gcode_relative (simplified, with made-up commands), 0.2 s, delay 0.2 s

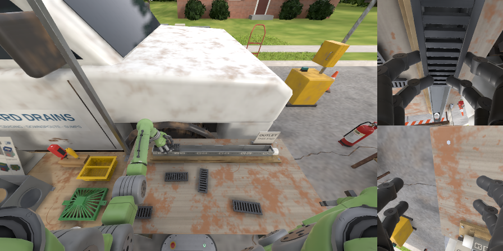R 237 -641 1041, 16 -42 -89, 5 91 -42, 95, tips 19 -55 147, 18 56 147, -18 56 147, -18 -55 147. L 607 123 955, 11 -42 -90, 99 1 12, 51, tips 18 36 147, 18 -31 147, -18 -16 144, -18 17 144. Base. Head 0 45. Camera 114 -1 1655, 71 0 -71, 0 -100 0

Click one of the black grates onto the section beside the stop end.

T1 G91 G1 X0.0 Y0.0 Z0.0 A0.0 B0.0 C0.0 S95.7
T2 G91 G1 X2.5 Y1.2 Z-2.5 A0.0 B3.1 C0.0 S35.1
T2 M100 (thumb) 0.0 7.0 2.5
T2 M100 (index) 0.0 -10.5 4.7
T2 M100 (middle) 0.0 -9.6 5.0
T2 M100 (ring) 0.0 9.6 4.9
